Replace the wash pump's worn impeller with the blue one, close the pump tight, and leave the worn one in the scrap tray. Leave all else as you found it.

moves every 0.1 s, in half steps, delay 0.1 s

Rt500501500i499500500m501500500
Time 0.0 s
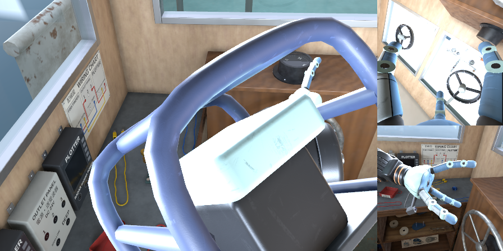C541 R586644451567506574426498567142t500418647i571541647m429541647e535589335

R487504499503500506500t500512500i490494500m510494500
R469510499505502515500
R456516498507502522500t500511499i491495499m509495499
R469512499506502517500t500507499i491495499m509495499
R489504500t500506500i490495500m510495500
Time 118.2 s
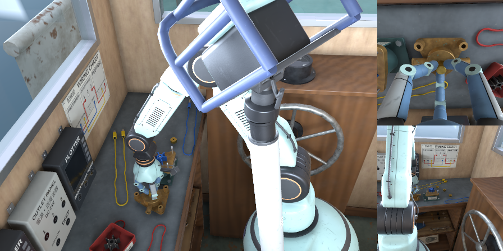C541 R459733442500600500437500423013t500488646i514508646m487507646e511603429

R500400508
R504412534
R507432561499498501500
R508456583
R511476594
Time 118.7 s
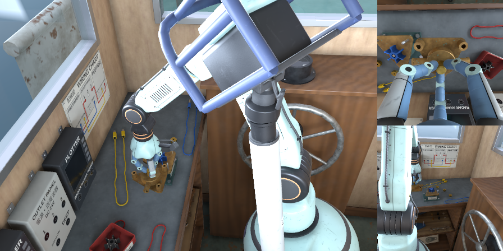C541 R460711449500600500437500422013t500488646i514508646m487507646e525596427

R513492599
R513498596i470483476m531484475
R512502582
R508504562
R504512534
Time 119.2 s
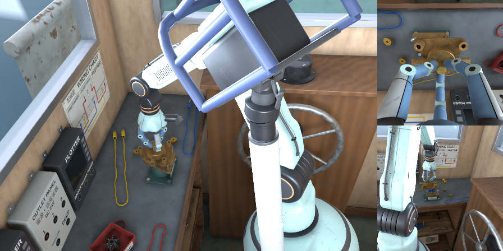C541 R463709474500600499437499422013t500488646i514508646m487508646e523598435

R500518511
R500512500
hold
hold
R503496500
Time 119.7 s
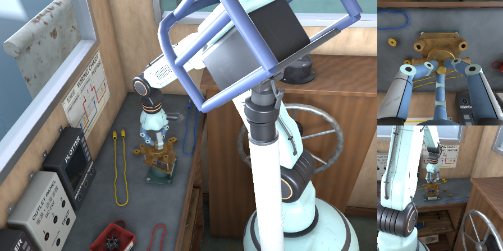C541 R463713478500600500437500422013t500488646i514508646m487508646e521600438

R503500503
R503502503500502500500
R501504501
R500506500
R500506500
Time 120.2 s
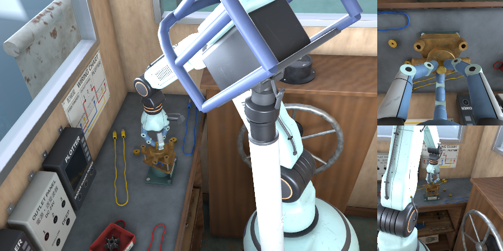C541 R464714479500600500437500423013t500488646i514508646m487508646e521600438

R500506500
R501506499
R501506499
R501506499t500523486m531484476
R500508500
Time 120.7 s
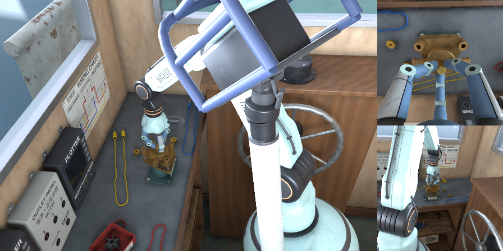C541 R464717479500600500437500423013t500488646i514508646m487508646e519601439

R500508500
R500506500
R503506500
R503506500
R500506500
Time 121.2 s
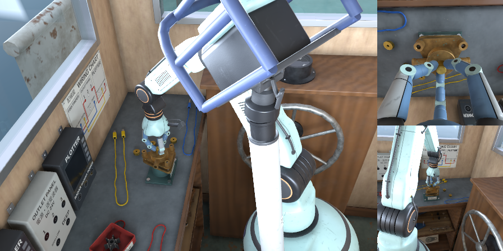C541 R464720479500600500437500423013t500487646i514508646m487508646e518602440

R500506500
R500506500
R500506500
R500506500
R501506499
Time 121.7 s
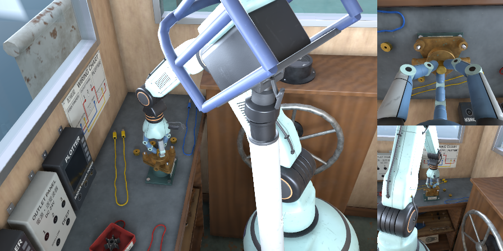C541 R464723479500600500437500423013t500488646i514508646m488508646e517603441

hold
hold
R500496500
hold
hold
hold
R500496500
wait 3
R500502500t500517491i477487484m523488485
R500506500t500505498i493496497m507496497
Rt500499500i501501500m499501500
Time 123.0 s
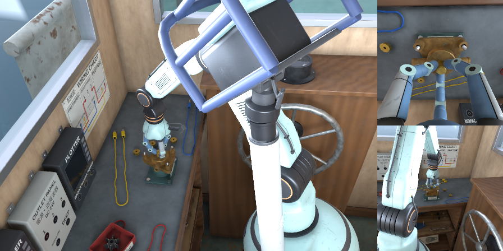C541 R464724479500600500437500423013t500487646i514508646m487508646e516604441

R500502500t500497500i503502500m497502500
R500490500500494500500t500494500i504502500m496502500
R500472500500490500500t500485500i511507500m489506500
R499458501500486500500i510506500
R490458507500484500500t500492500i505503500m493504500
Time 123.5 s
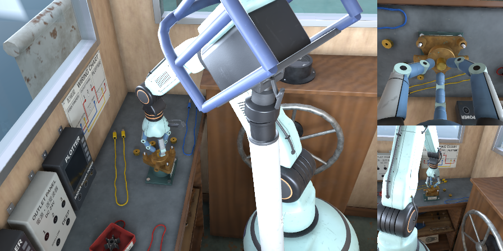C541 R464720479500600500441500420032t500476646i522512646m480512646e518602440

R467472527500480500500
R445488548500474500500
R429500562499470499500
R422506567500468500500
R425522567501464501500
